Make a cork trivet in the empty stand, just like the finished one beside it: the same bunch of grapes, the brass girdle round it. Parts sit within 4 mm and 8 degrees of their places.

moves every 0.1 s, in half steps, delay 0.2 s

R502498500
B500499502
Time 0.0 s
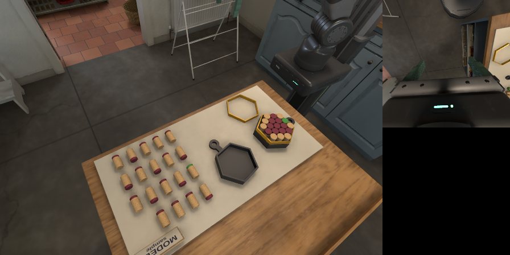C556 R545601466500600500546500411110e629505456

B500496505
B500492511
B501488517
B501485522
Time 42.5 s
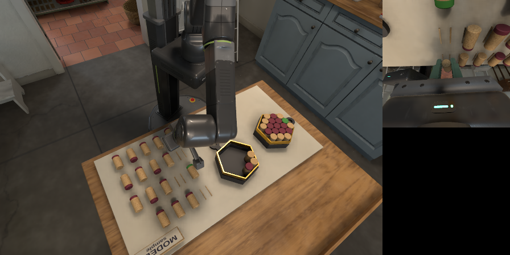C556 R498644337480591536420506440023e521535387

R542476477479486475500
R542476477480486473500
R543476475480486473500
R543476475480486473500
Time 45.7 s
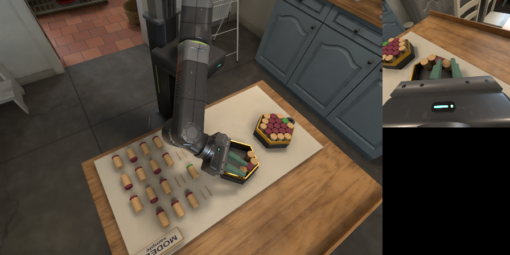C556 R551640308584549477472504404023e511540383

hold
hold
hold
hold
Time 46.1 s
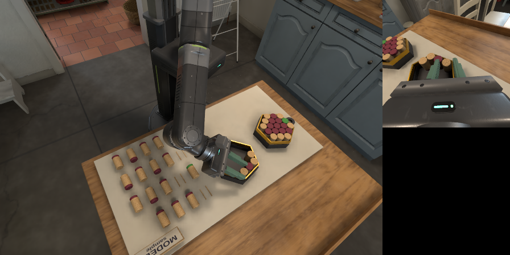C556 R551641308584549477472504404031e511541383

hold
hold
R502498502499488504500
R501498504498476508500
R503500503498470510500
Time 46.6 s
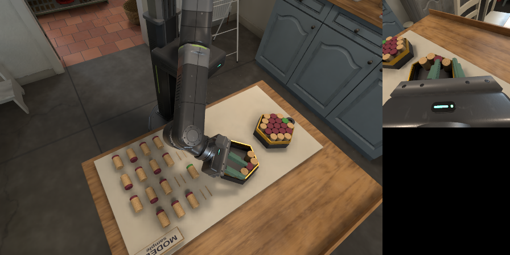C556 R551641308584550480476503403031e511541382

R503500503496470509500
R503500503498470508500
R503498503498472508500
R504498501499484506500
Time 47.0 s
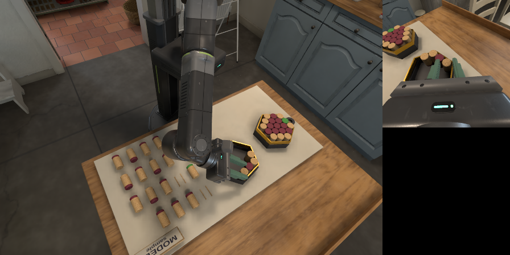C556 R551641308583556499498501400031e513545379

R502498502
hold
R500498502500500500470
R500498502
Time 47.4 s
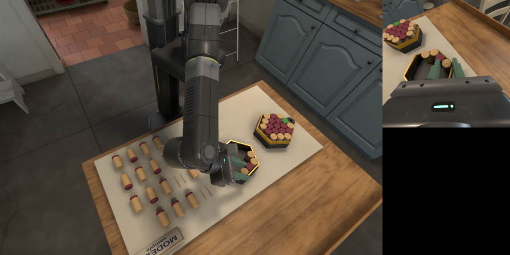C556 R552642308581558504505500400031e515547378

hold
hold
hold
hold
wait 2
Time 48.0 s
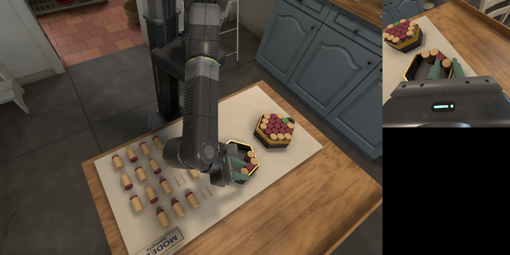C556 R552642308581558505505500400031e515547378

hold
R500496500
R500494498
R500496498
R501498496498500500500
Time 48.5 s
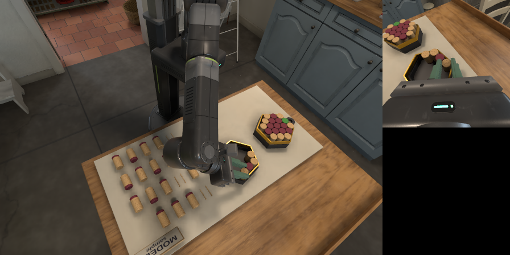C556 R552641308581558505505500400023e515547378

hold
hold
hold
R500500502498500500510
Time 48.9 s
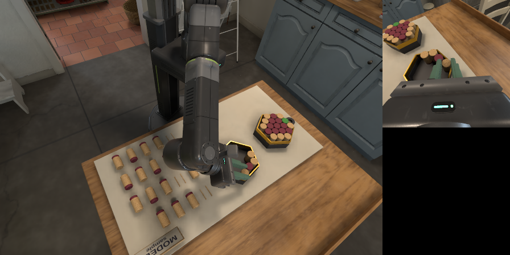C556 R552641307581558505506500400023e515548377

R500500502498500500508
hold
hold
hold
hold
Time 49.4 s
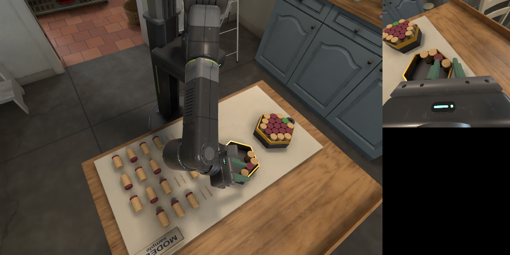C556 R552641307582558504506500400031e515548377

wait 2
R502480502489504512500
R496466501478506524506
R464472494475504529500
R430494482476504532500
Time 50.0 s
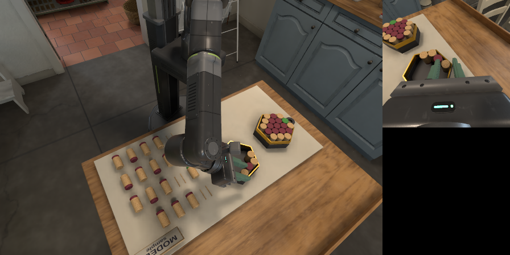C556 R552638307576564498503492400031e517541382

R414506474476504532500
R414508474476504532500
R415512477478504532500
R415512477480504532500
